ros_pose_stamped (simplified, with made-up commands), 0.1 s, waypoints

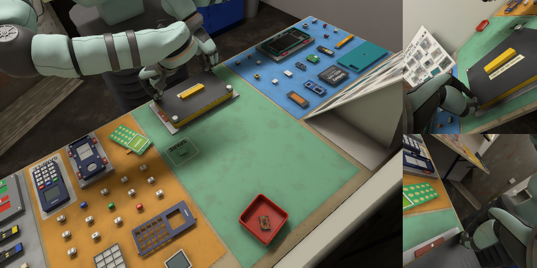R 371 -90 43, 0 0 -100, -91 -42 0, 4, tips 13 27 105, 13 50 105, 5 36 61. L 371 89 43, -1 0 -100, -97 -25 1, 3, tips 13 -28 104, 13 -51 105, 5 -37 61. Base. Camera 863 -231 500, -53 29 -80, 57 81 -9
right_pose: {position: {x: 0.3713, y: -0.0900, z: 0.0429}, orientation: {x: 0.843, y: -0.538, z: -0.001, w: 0.001}}
right_gripper: {position: 0.0036}
right_thumb: {thumb_x: 0.0129, thumb_y: 0.0271, thumb_z: 0.1048}
right_index: {index_x: 0.0134, index_y: 0.0502, index_z: 0.1048}
right_middle: {middle_x: 0.0054, middle_y: 0.0365, middle_z: 0.0614}
left_pose: {position: {x: 0.3715, y: 0.0889, z: 0.0429}, orientation: {x: 0.791, y: -0.612, z: -0.003, w: 0.001}}
left_gripper: {position: 0.0029}
left_thumb: {thumb_x: 0.0131, thumb_y: -0.0282, thumb_z: 0.1044}
left_index: {index_x: 0.0134, index_y: -0.0507, index_z: 0.1052}
left_middle: {middle_x: 0.0051, middle_y: -0.0368, middle_z: 0.0610}
base: {forward: 0.0000, left: 0.0000, turn_left: 0.000}

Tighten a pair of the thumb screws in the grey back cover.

right_pose: {position: {x: 0.3712, y: -0.0907, z: 0.0437}, orientation: {x: 0.812, y: -0.583, z: 0.001, w: -0.001}}
right_gripper: {position: 0.0000}
right_thumb: {thumb_x: 0.0138, thumb_y: 0.0401, thumb_z: 0.1003}
right_index: {index_x: 0.0152, index_y: 0.0405, index_z: 0.1015}
right_middle: {middle_x: 0.0054, middle_y: 0.0364, middle_z: 0.0587}
left_pose: {position: {x: 0.3718, y: 0.0886, z: 0.0438}, orientation: {x: 0.758, y: -0.653, z: -0.003, w: 0.001}}
left_gripper: {position: 0.0000}
left_thumb: {thumb_x: 0.0139, thumb_y: -0.0413, thumb_z: 0.1000}
left_index: {index_x: 0.0150, index_y: -0.0375, index_z: 0.1009}
left_middle: {middle_x: 0.0051, middle_y: -0.0368, middle_z: 0.0580}
base: {forward: 0.0005, left: 0.0001, turn_left: 0.000}
